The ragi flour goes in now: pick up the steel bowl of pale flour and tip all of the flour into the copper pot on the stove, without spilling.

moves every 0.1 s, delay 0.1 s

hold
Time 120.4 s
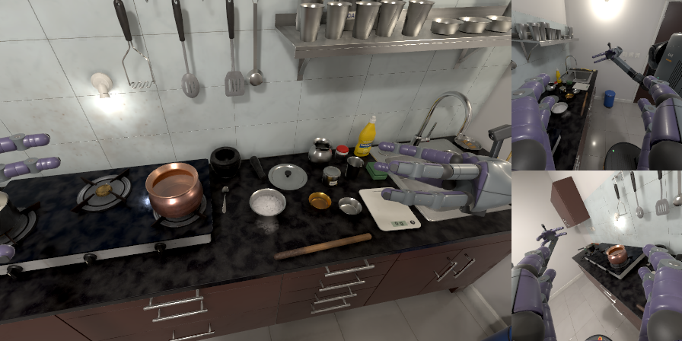C542 R558574334407507536536540585151t522413676i522587676m478587676r478413676e597631227 L419560307596511527527496404152t522588676i522412676m478412676r478588676e382622212

Rt500498499i500503499m500503499r500497499
Rt500490494i500510495m500510495r500490495
Rt500479487i500520489m500520489r500480489
Rt500477483i500524485m500524485r500476485
Rt500482486i500520487m500520487r500480487
hold
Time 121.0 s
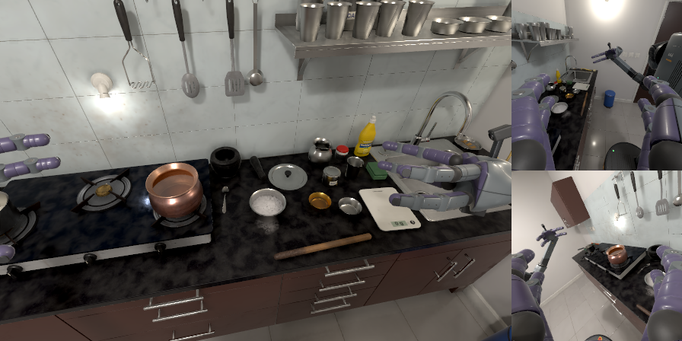C542 R558574334407507536536540585151t522390661i522608665m478608665r478392665e597631227 L419561307596511527527496404152t522588676i522412676m478412676r478588676e382622212

Rt500498497
Rt500500499
Rt500504503i500499500m500499500r500501500
R499502502500501499500t500513511i500490505m500490505r500510505
R496504505500502498500i500487507m500487507r500513507
R491511510500505496500t500511508i500488507m500488507r500512507
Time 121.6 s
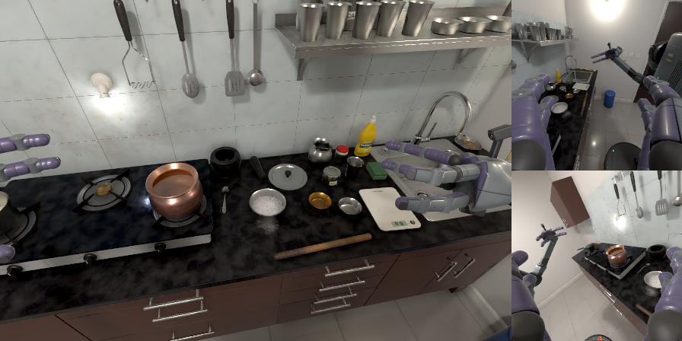C542 R558575334407508536536540584151t522390660i522613660m478613660r478387660e597631227 L419561307596511527527496404152t522588676i522412676m478412676r478588676e382622212

R486519517500508493500t500503502i500491506m500491506r500509506
R483527522500510491500t500501501
R481534526500511490500t500501501
R480538527500511490500t500498499
R481541526500510490500t500506502i500488505m500488505r500512505
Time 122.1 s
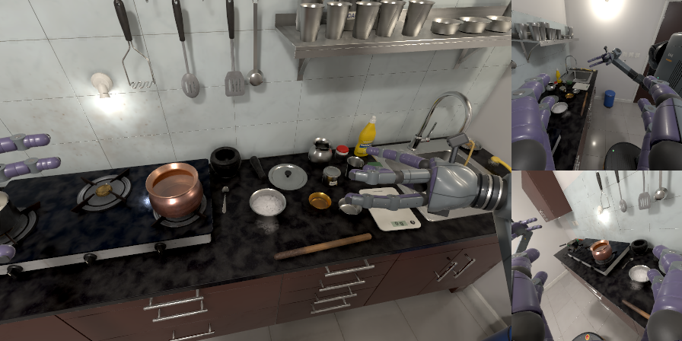C542 R552585343414518548551535579151t522399668i522600669m478600669r478400669e595631224 L419561307596511527527496404152t522588676i522412676m478412676r478588676e382622213

R481542525500510491500t500500499i500499501m500499501r500501501
R481543524500510492500t500506503i500491504m500491504r500509504
R482544523500509492500t500499500i500506497m500506497r500494497
R482544522500508493500t500499501e489504497
R482545521500508493500i500506497m500506497r500494497e486506499
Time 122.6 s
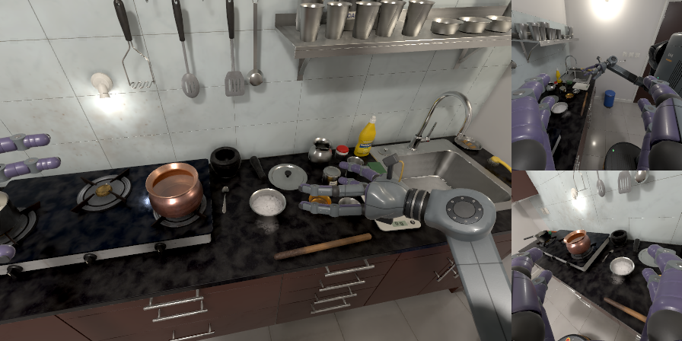C542 R540611359429532563570523567151t522403670i522593672m478593672r478407672e592632221 L419561307596511527527496404152t522588676i522412676m478412676r478588676e382622213

R483545521500508493500e487506500
R483546521500507493500e487507502
R483546520500507494500e485507504
R484547520500507494500e484508505
R485546521500507494500e482508508
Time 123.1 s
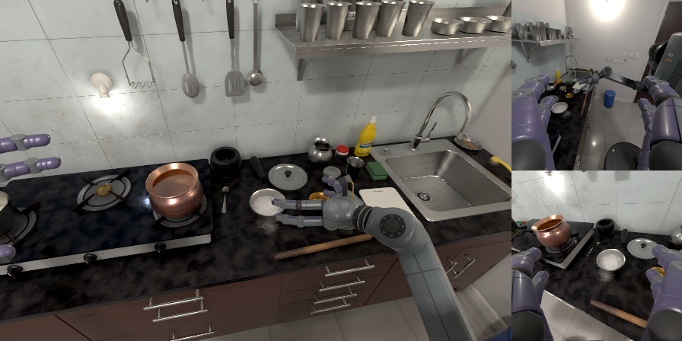C542 R532634370442539571580514558151t522401669i522598669m478598669r478402669e584636222 L419561307596511527527496404152t522588676i522412676m478412676r478588676e382622212

R485546521500506494500e480508509
R485547520500506495500e478508510
R485548520500506495500e477508511
R485547521500506494500e476507514
R487544520500505495500e479506515
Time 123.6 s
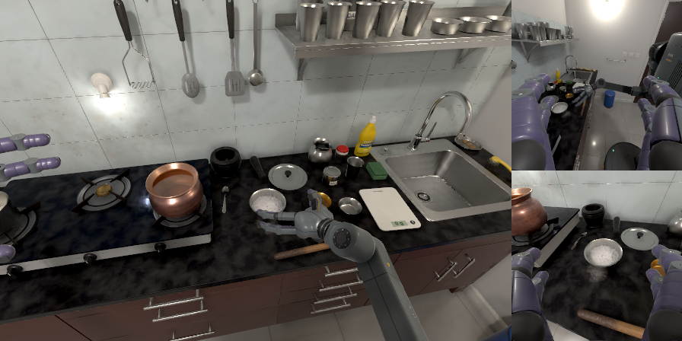C542 R523662383456545578588504547151t522401669i522598669m478598669r478402669e574640228 L419561307596511527527496404152t522588676i522412676m478412676r478588676e382622212

R489539517500504497500e484505515
R492530513e490503513
R495519509
R498510505
hold
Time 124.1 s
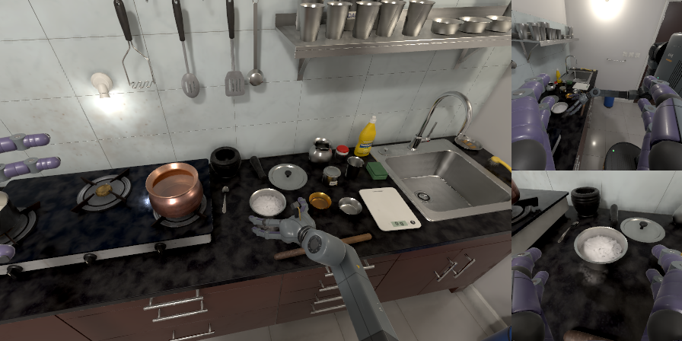C542 R518680392462546580590500543151t522401669i522598669m478598669r478402669e567642235 L419561307596511527527496404152t522588676i522412676m478412676r478588676e382622212

R500501499
hold
Rt500503502
R500502503t500506503i500496503m500496503r500504503
R499505507t500505503
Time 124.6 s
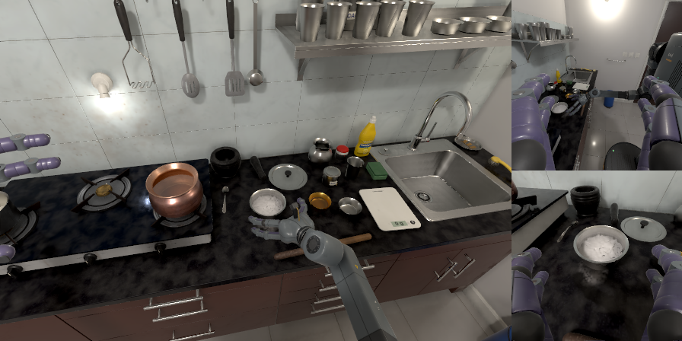C542 R518681392463547580591500542151t522401670i522598669m478598669r478402669e567642236 L419561307596511527527496404152t522588676i522412676m478412676r478588676e382622213

R497509513i500496503m500496503r500504503
R496514520t500508503i500488504m500488504r500512504
R494517524499500500500t500501500i500499501m500499501r500501501
R492518526t500506502i500487505m500487505r500513505
R491516525t500496499i500504499m500504499r500496499e492498528
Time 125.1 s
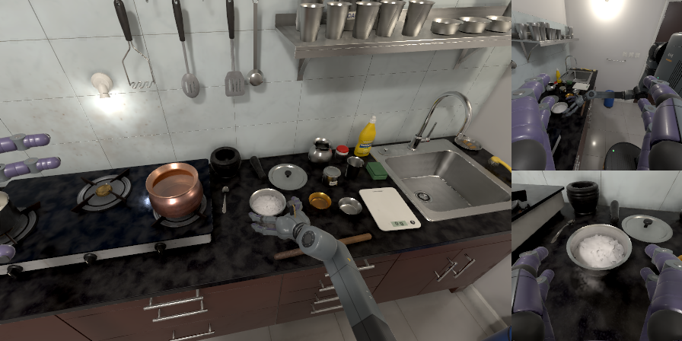C542 R516687399462547580590500543151t522410674i522590674m478590674r478410674e567643246 L419561307596511527527496404152t522588676i522412676m478412676r478588676e382622213

R491515523
R492512519
R494509515
R496507511r500498499
R497504507
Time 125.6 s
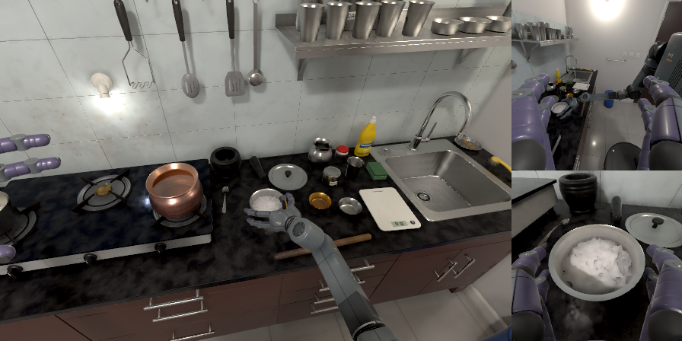C542 R512695413462547580591500543151t522407673i522592673m478592673r478408673e564641260 L419561307596511527527496404152t522588676i522412676m478412676r478588676e382622212

R498502503
hold
hold
hold
R500500500t500507503i500495503m500495503r500505503
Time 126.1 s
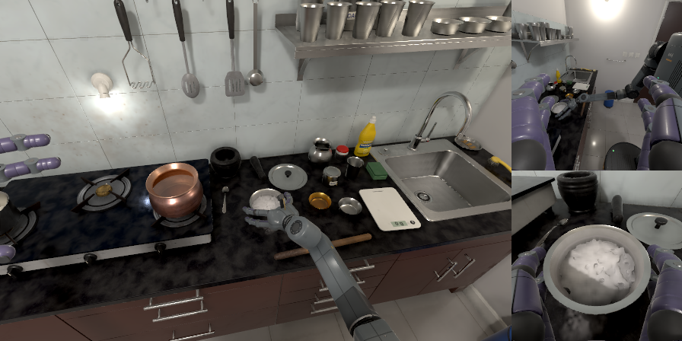C542 R511697415463547580591500542151t522406673i522593673m478593673r478406673e564640263 L419561307596511527527496404152t522588676i522412676m478412676r478588676e382622212

R499500501t500514503i500488503m500488503r500512503
Ri500488502m500488502r500512503
R499500501t500506501i500493501m500493501r500510502
R499500500t500493500i500501500m500495500r500506500
Rt500493500m500495500r500505500
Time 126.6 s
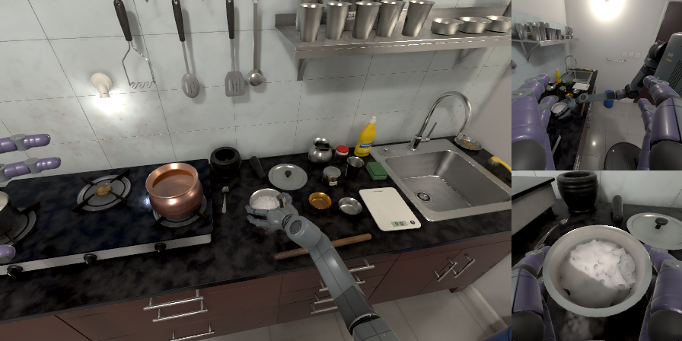C542 R510697415463547580591500542144t522419676i522582676m478581676r478419676e564640263 L419561307596511527527496404152t522588676i522412676m478412676r478588676e382622212

Rt500501500r500504500
Rm500495500r500505500
Rt500506500m500495500r500505500
Rt500505500m500495500r500505500
Rm500495500r500505500
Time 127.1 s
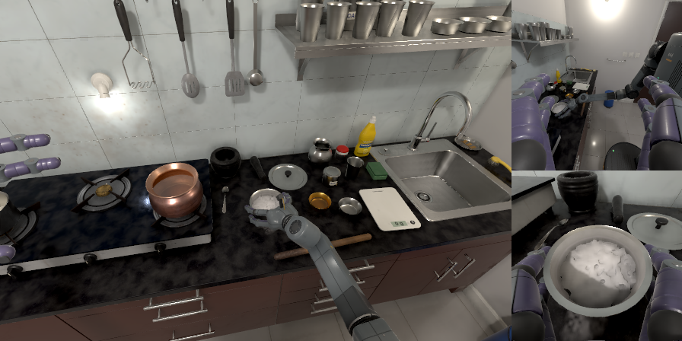C542 R510697415463547580591500542146t522420676i522585675m478573676r478427676e563640263 L419561307596511527527496404152t522588676i522412676m478412676r478588676e382622212

Rt500504500m500495500r500505500
Rt500498500m500495500r500505500
Rm500501500r500505500
Rt500498500m500501500r500505500
Rr500501500
Rt500513501i500484504m500484501r500513501
Rt500524502i500468506m500469500r500528500
Rt500530502i500456505m500457498r500541497
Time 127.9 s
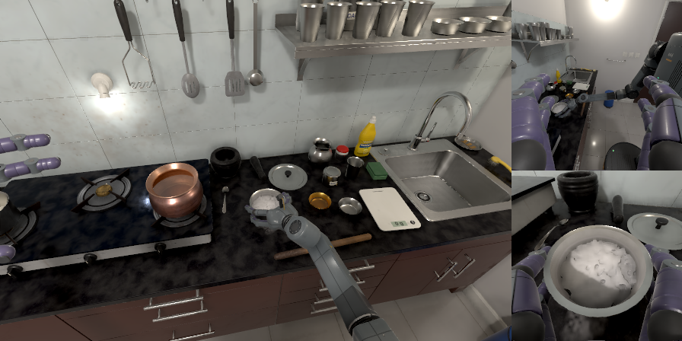C542 R510697415463547580591500542143t522421676i522584676m478569676r478435676e563640263 L419561307596511527527496404152t522588676i522412676m478412676r478588676e382622212

Rm500457497r500541496
Rr500541496
R500500500i500463505m500459498
Ri500464505
hold
R500497500
R500494500
R500487500
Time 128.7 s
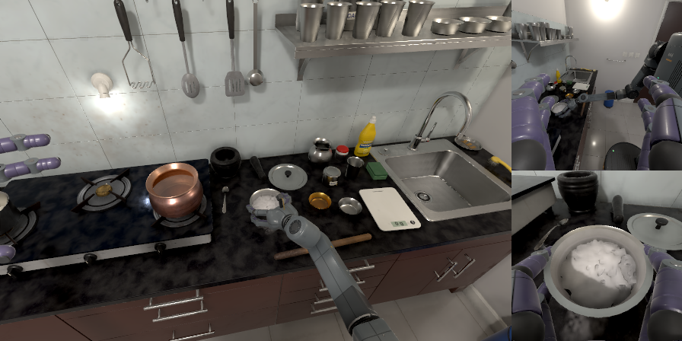C542 R510696415463548580591500542133t522426676i522578676m478568676r478437676e563640263 L419561307596511527527496404152t522588676i522412676m478412676r478588676e382622212

R500480500
R499471500e490503492
R499464499e488503491
R499459499t500530501i500459503m500456496r500542495e490502493
R498455499e492501495
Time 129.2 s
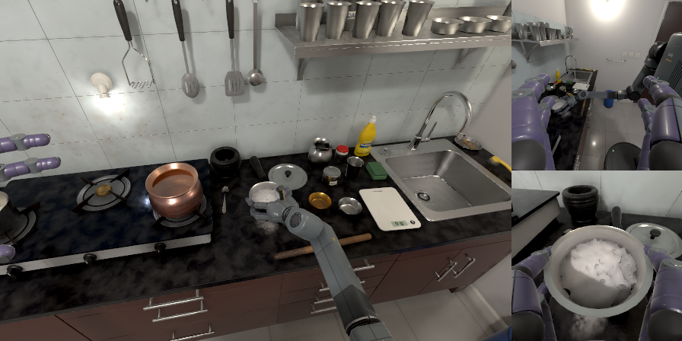C542 R510684415463547580591500542133t522426676i522578676m478568676r478437676e560642259 L419561307596511527527496404152t522588676i522412676m478412676r478588676e382622212

R496451498500499500500e493501498
R494449497500498500500e494500500
R491448496500497501500e496500503
R489448495500496501500i500459503m500455496r500542495e498499507
R487450493500495500500e499498509
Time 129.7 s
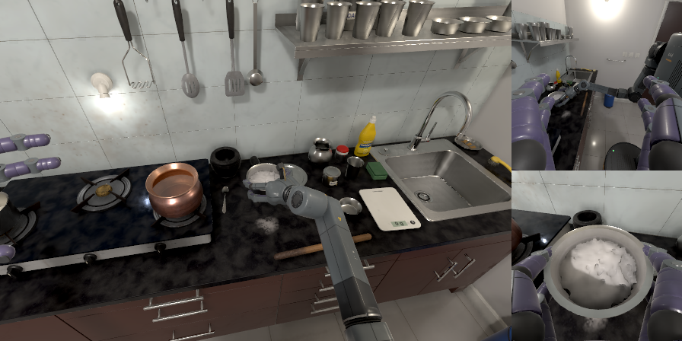C542 R507658413460547579589501545130t522427675i522576675m478568676r478437676e556642258 L419561307596511527527496404152t522588676i522412676m478412676r478588676e382622212

R484451491500493500500e500497511
R480454489499491500500e500496515
R475456487497490500500e499495519
R471461484495489501500e497495521
R467466481494488501500e495494522
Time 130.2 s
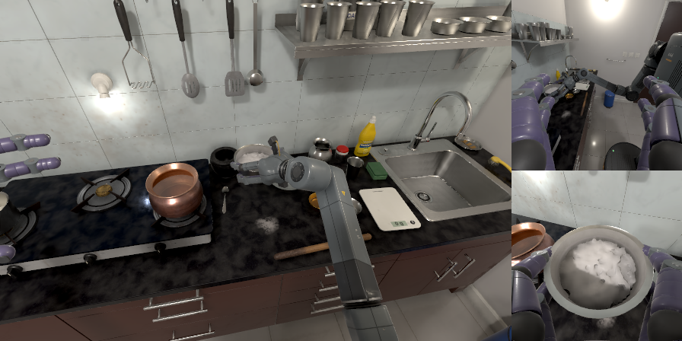C542 R496632408450549572583502556129t522427675i522576675m478568676r478437676e555640265 L419561307596511527527496404152t522588676i522412676m478412676r478588676e382622212

R463473479493487500500e493492522
R460478478492487500500e490491522
R458485476492488500500e487492520
R457490475492488499500e485492518
R456494475491489498500e483491516
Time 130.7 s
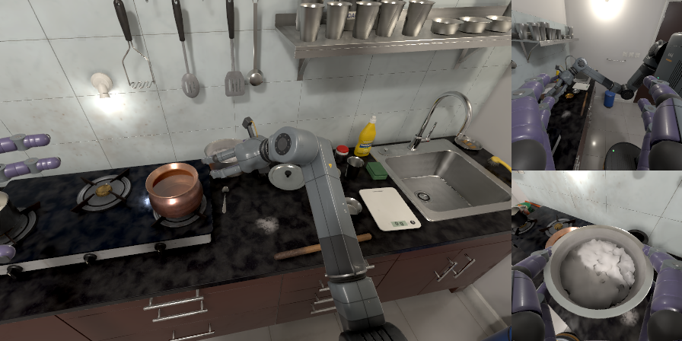C542 R475619395436557552568511572129t522427675i522576675m478568676r478437676e551636276 L419561307596511527527496404152t522588676i522412676m478412676r478588676e382622212

R456498475491490498500e482491514
R457502475492491498500e482492511
R460503477492492498500e490492513
R466504480493493498500e498492515
R474504484495495499500e497494510
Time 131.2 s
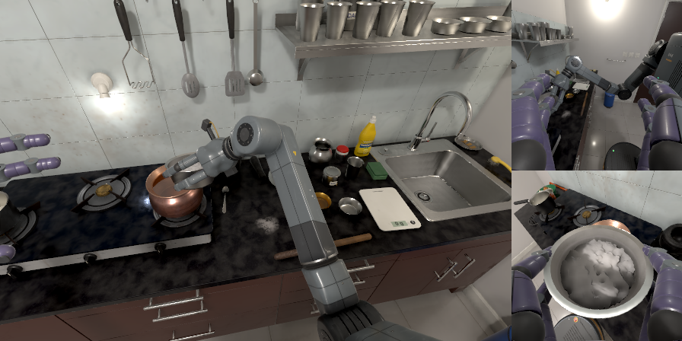C542 R451619381431566530555520581129t522427675i522576675m478568676r478437676e543632284 L420561307596511527527496404152t522588676i522412676m478412676r478588676e383622212

R483503489496497500500
R490501493498498500500
R496500497
hold
hold
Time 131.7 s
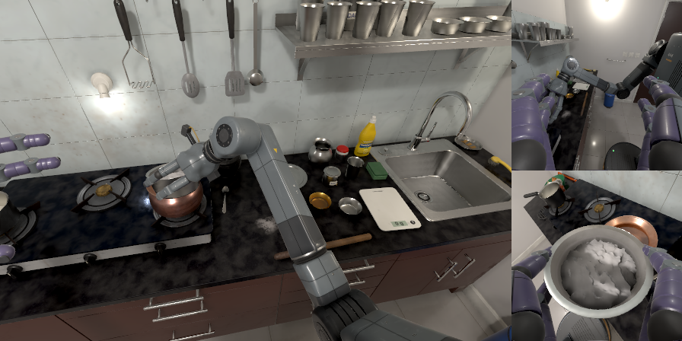C542 R442621376431568522551524583129t522427675i522576675m478568676r478437676e541630286 L420561307596511527527496404152t522588676i522412676m478412676r478588676e382622212

hold
hold
hold
hold
hold
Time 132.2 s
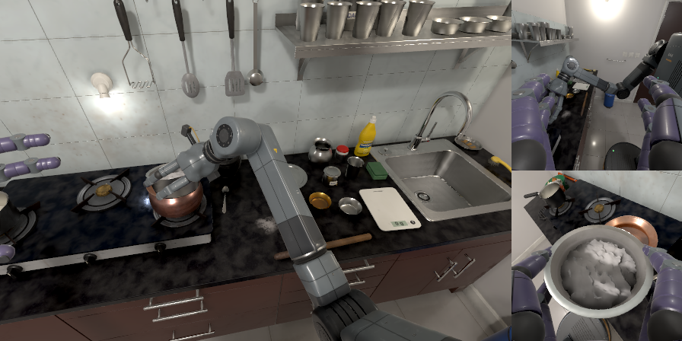C542 R442621376430568522550525583129t522427675i522576675m478568676r478437676e541630286 L419561307596511527527496404152t522588676i522412676m478412676r478588676e382622212

hold
hold
hold
hold
hold
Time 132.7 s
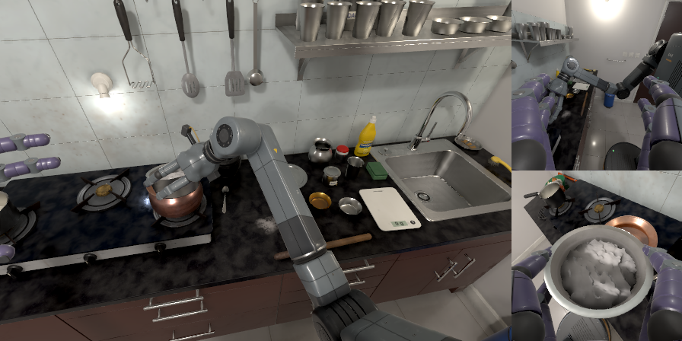C542 R442621376430568522550525583129t522427675i522576675m478568676r478437676e541630286 L419561307596511527527496404152t522588676i522412676m478412676r478588676e382622212

hold
hold
hold
hold
hold
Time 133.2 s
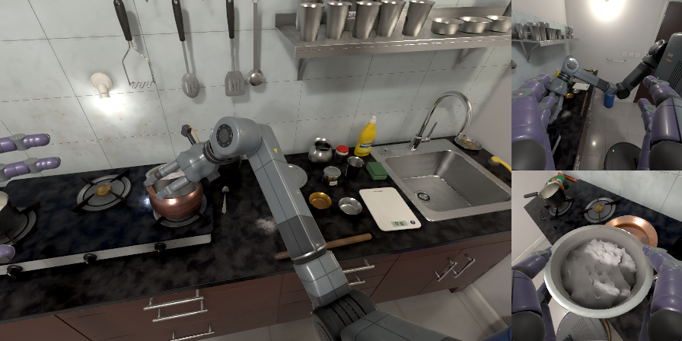C542 R442621376430568522551525583129t522427675i522576675m478568676r478437676e541630286 L419561307596511527527496404152t522588676i522412676m478412676r478588676e382622212

hold
hold
hold
hold
hold
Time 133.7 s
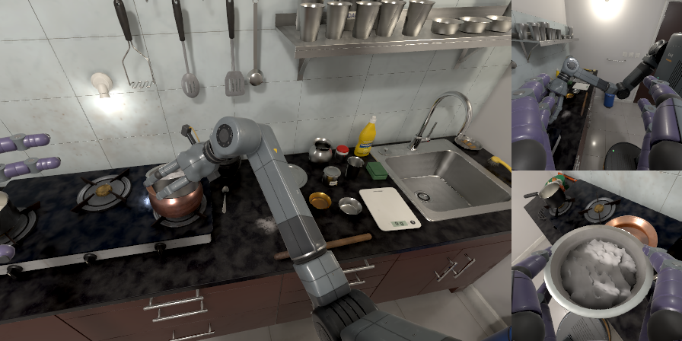C542 R442621376430568522551525583129t522427675i522576675m478568676r478437676e541630286 L419561307596511527527496404152t522588676i522412676m478412676r478588676e382622212

hold
hold
hold
hold
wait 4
R499498499498501499500
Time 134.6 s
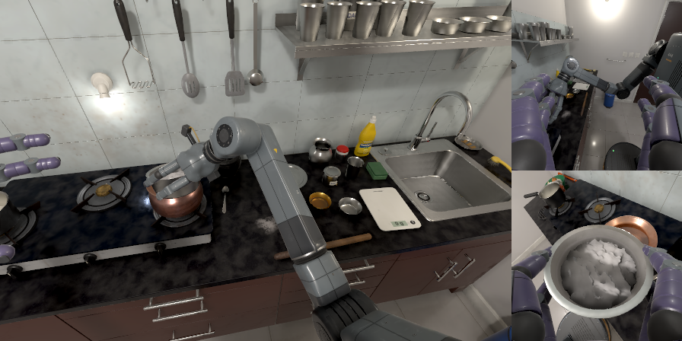C542 R442621376430568522551525583129t522427675i522576675m478568676r478437676e541630286 L419561307596511527527496404152t522588676i522412676m478412676r478588676e382622212

R496498499496503498500
R492497499494506498500e497493509
R490498498491508497500e500490515
R488498499488510496500e502485522
R487498500487511497500e502482526
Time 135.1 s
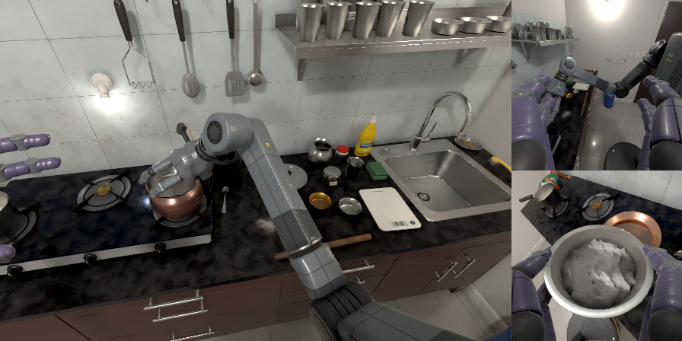C542 R439621376435573521558530576129t522427675i522576675m478568676r478437676e540627290 L420561307596511527527496404152t522588676i522412676m478412676r478588676e382622212

R487497502486511497500e498481523
R487497503486511498500e494480521
R486497504486511499500e492481518
R488498505486512499500e487484513
R488497505486512500500e486485510
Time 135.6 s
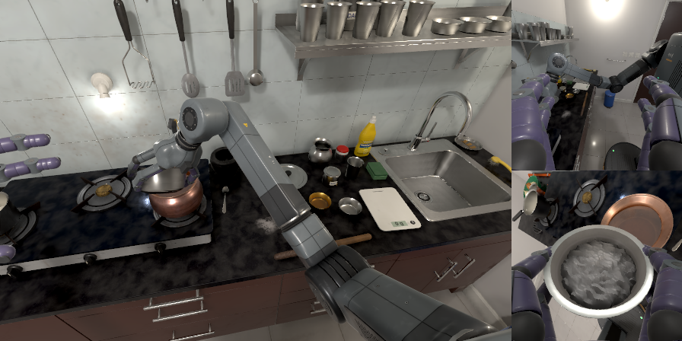C542 R431621377442581514574544551129t522427675i522576675m478568676r478437676e538617302 L420561307596511527527496404152t522588676i522412676m478412676r478588676e382622212

R489497506486511501500e491483512
R490498507486511501500e491485510
R492499507486512502500e488489506
R492499507486512503500e491490504
R493500507487511503500e497489507
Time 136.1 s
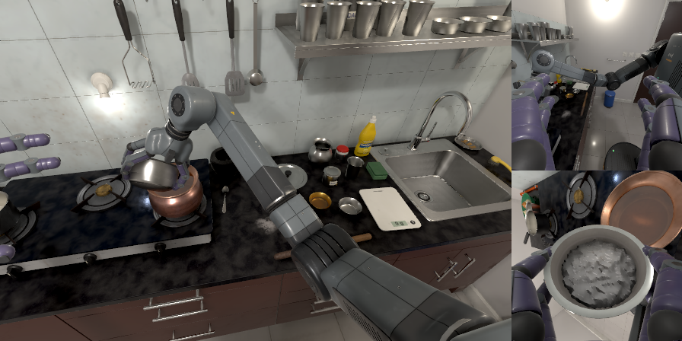C542 R425621380443582504581555519129t522427675i522576675m478568676r478437676e531609308 L419561307596511527527496404152t522588676i522412676m478412676r478588676e382622212

R495499507488510503500e498491506
R497500508489510504500e496495502
R497499508490509504500
R498500507491509504500
R498499506492508504500
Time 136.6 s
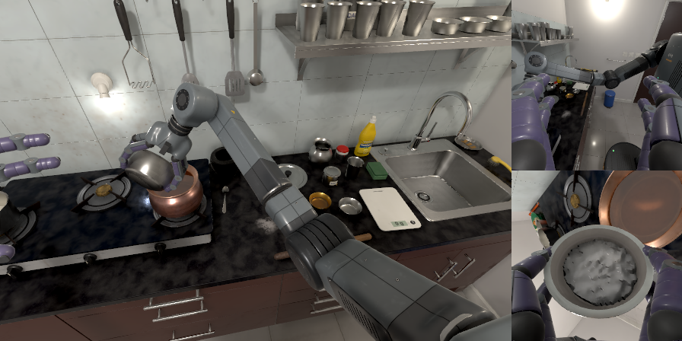C542 R422621384438579496578561489129t522427675i522576675m478568676r478437676e528604310 L419561307596511527527496404152t522588676i522412676m478412676r478588676e382622212

R499499507492508504500
R500499508492508505500
R501499507492508505500
R501499507492508505500
R500498507492508505500
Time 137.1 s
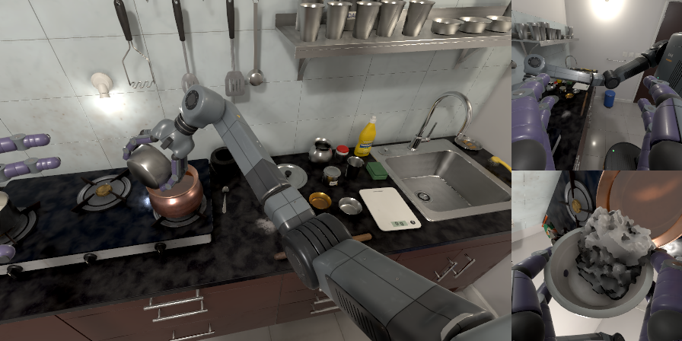C542 R421621388431572494570564467129t522427675i522576675m478568676r478437676e527604310 L419561307596511527527496404152t522588676i522412676m478412676r478588676e382622212

R501499506492508505500
R501498507493508506500
R502498507493508506500
R503497506493507506500
R503498506493507507500
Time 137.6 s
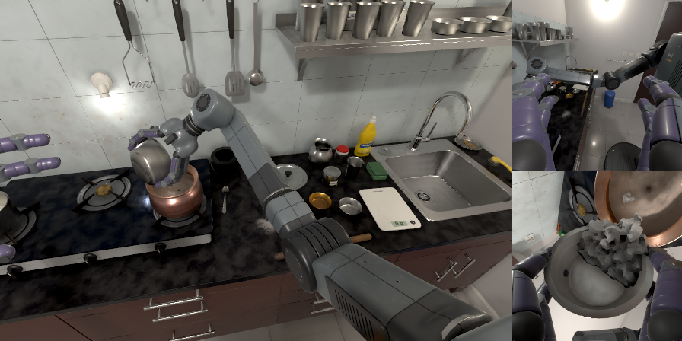C542 R421620393423564495556564447129t522427675i522576675m478568676r478437676e527605309 L420561307596511527527496404152t522588676i522412676m478412676r478588676e382622212

R503499506493507507500
R504500506493507507500
R504499506493507507500
R505499505493506507500e497508492
R505500505494507508500
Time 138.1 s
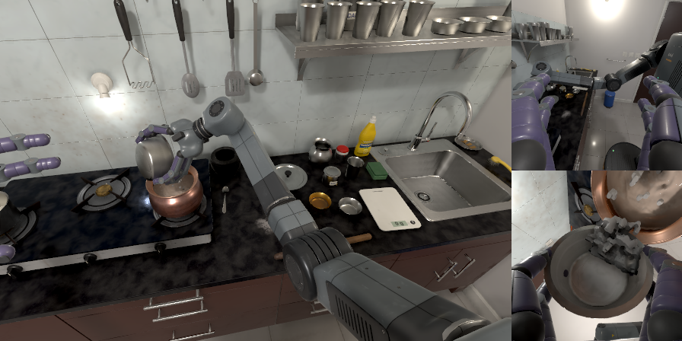C542 R422620396415553498540562432129t522427675i522576675m478568676r478437676e527609306 L419561307596511527527496404152t522588676i522412676m478412676r478588676e382622212

R505501506493507509500
R506501505493507509500
R507501505493507510500
R507503505492506510500
R508503505492505511500e506507495
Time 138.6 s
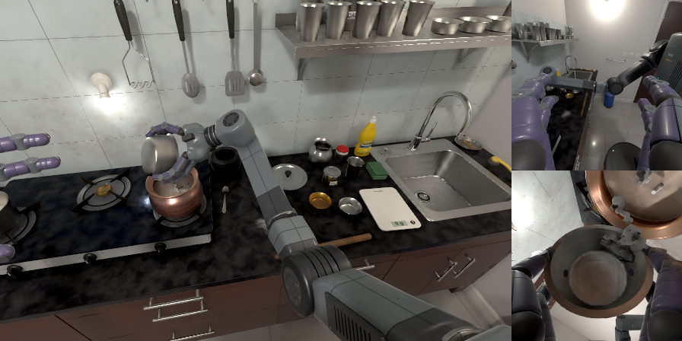C542 R425619399408540503522557421129t522427675i522576675m478568676r478437676e526614301 L419560307596511527527496404152t522588676i522412676m478412676r478588676e382622212

R508503505493505511500
R508504505494505511500
R507504503494505512500
R507504503493505512500e500509490
R506504502494505510500e503509492
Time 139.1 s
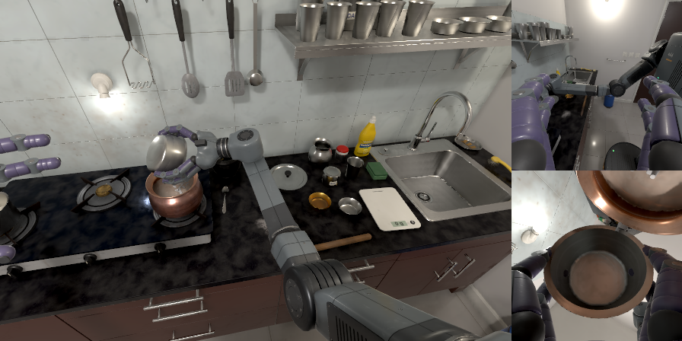C542 R429621402402518509501547412129t522427675i522576675m478568676r478437676e526619296 L419561307596511527527496404152t522588676i522412676m478412676r478588676e382622212

R505503502496504508500
R504502501498502505500
R502500501499501502500
hold
hold
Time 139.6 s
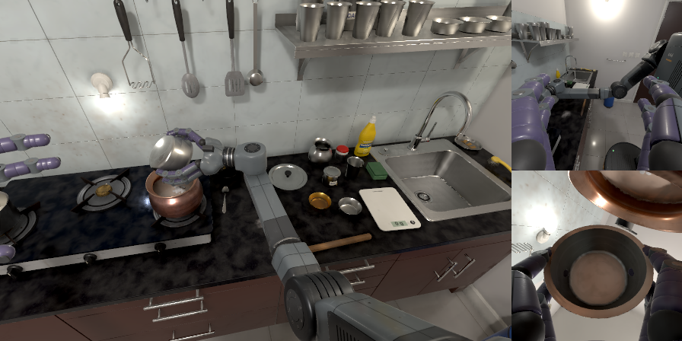C542 R431622404401507513490540409129t522427675i522576675m478568676r478437676e527621293 L419561307596511527527496404152t522588676i522412676m478412676r478588676e382622212

hold
hold
R500499499501499498500
R499499499503498496500
R499497499505496492500
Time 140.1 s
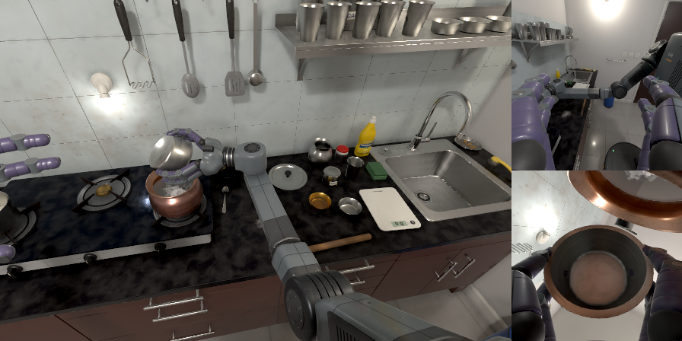C542 R431622403401508513491541409129t522427675i522576675m478568676r478437676e527621294 L419561307596511527527496404152t522588676i522412676m478412676r478588676e382622212

R499495498507494488500
R499492498508493486500
R500493498509494485500
R500493498509493486500
R500493498509493486500
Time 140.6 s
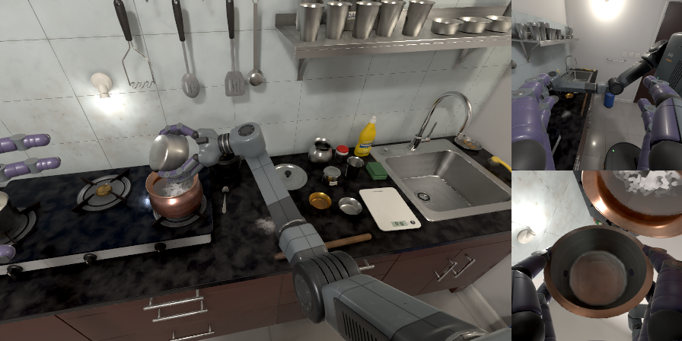C542 R430620402404528506511553416129t522427675i522576675m478568676r478437676e532617301 L419561307596511527527496404152t522588676i522412676m478412676r478588676e382622212

R501492498510492487500
R502492498510491487500
R503493498510490488500
R504493498510490489500
R505493498510490489500
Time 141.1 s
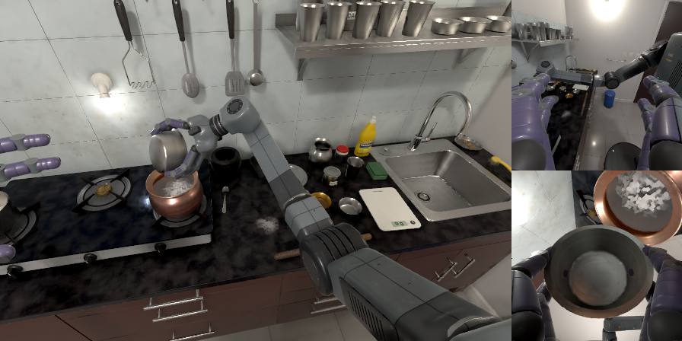C542 R431617401414551499537562431129t522427675i522576675m478568676r478437676e535608310 L419561307596511527527496404152t522588676i522412676m478412676r478588676e382622212

R506493498511489490500
R507494498511489491500e500486509
R508495499511489491500e500487508
R508495499512488492500e502488508
R510496499512488492500
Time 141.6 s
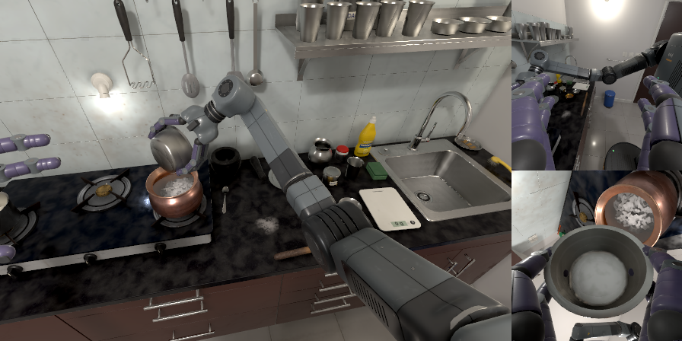C542 R435615400426567495561565454129t522427675i522576675m478568676r478437676e536600316 L419561307596511527527496404152t522588676i522412676m478412676r478588676e382622212

R511497500512489493500
R513498500512489494500
R513499500512489494500
R514499500513488494500
R515501501513488495500
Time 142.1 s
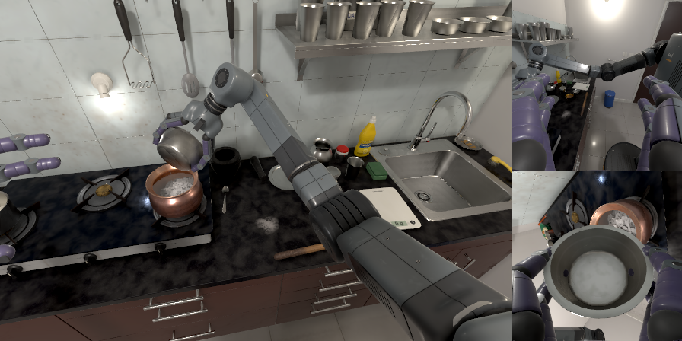C542 R442614400436577497577563485129t522427675i522576675m478568676r478437676e540596319 L419561307596511527527496404152t522588676i522412676m478412676r478588676e382622212

R516502502513489496500
R518504502513489497500
R519504502513488497500
R519506502513488497500e514509496
R520507503513489498500
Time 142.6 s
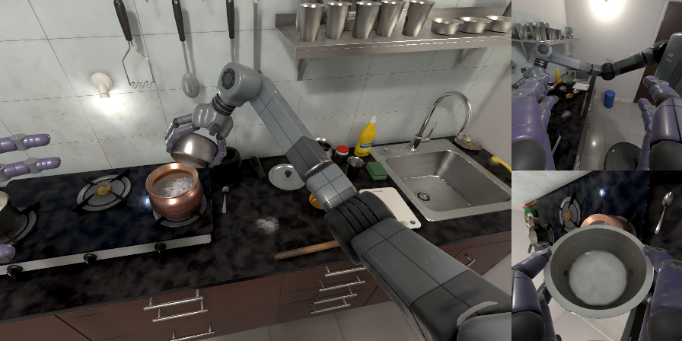C542 R451616401443582504581556519129t522427675i522576675m478568676r478437676e548598318 L419561307596511527527496404152t522588676i522412676m478412676r478588676e382622212

R521508503513489499500
R521509503514488500500
R522511504514489501500
R523512505513489501500
R524514505513489501500
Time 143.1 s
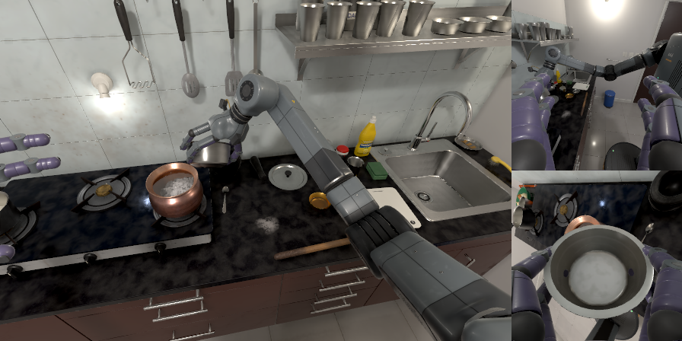C542 R462621403442580514574545550129t522427675i522576675m478568676r478437676e560605314 L419561307596511527527496404152t522588676i522412676m478412676r478588676e382622212

R524515505514489502500
R524517505514488503500e519516483
R524518506513488504500
R525521506513491504500
R525522506514494505500
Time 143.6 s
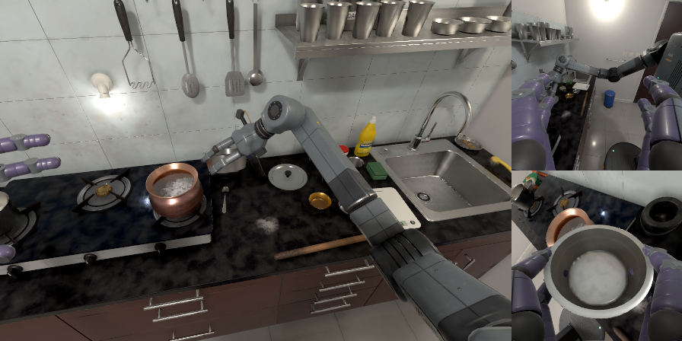C542 R475630407435573520558531576129t522427675i522576675m478568676r478437676e571613307 L419561307596511527527496404152t522588676i522412676m478412676r478588676e382622212

R524524505514501505500
R522525504513509504500
R521526503512513503500e516524463
R521527503512514503500e512522463
R520529503511515502500e510519464
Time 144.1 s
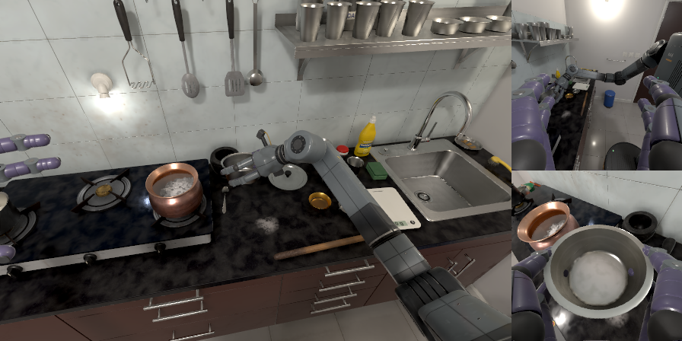C542 R488643410432561542561515578129t522427675i522576675m478568676r478437676e581624291 L419561307596511527527496404152t522588676i522412676m478412676r478588676e382622212

R520531504510516501500e506516467
R519533504509516500500e501515469
R518534503509516500500e495515470
R516535502506517500500e486516471
R516538502503518500500
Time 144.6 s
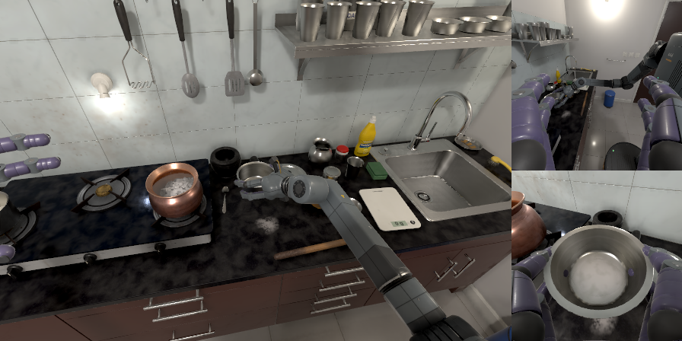C542 R500660413448549570581503559129t522427675i522576675m478568676r478437676e583633273 L419561307596511527527496404152t522588676i522412676m478412676r478588676e382622212

R515543502502513500500
R514547502501506499500
R511547502
R508543501
R505535500
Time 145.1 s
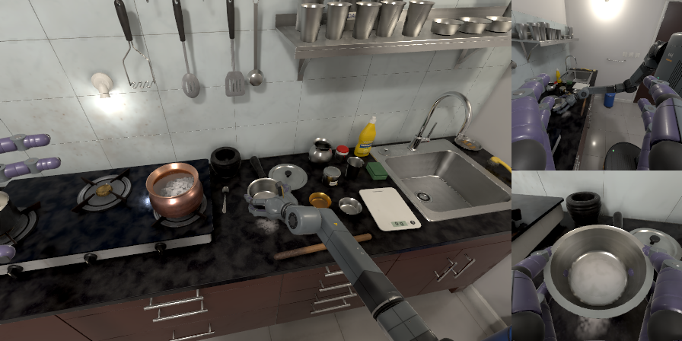C542 R508684415462547580590500543129t522427675i522576675m478568676r478437676e579636268 L419561307596511527527496404152t522588676i522412676m478412676r478588676e383622212

R503525500
R501515499
R501508499
R500503500
hold
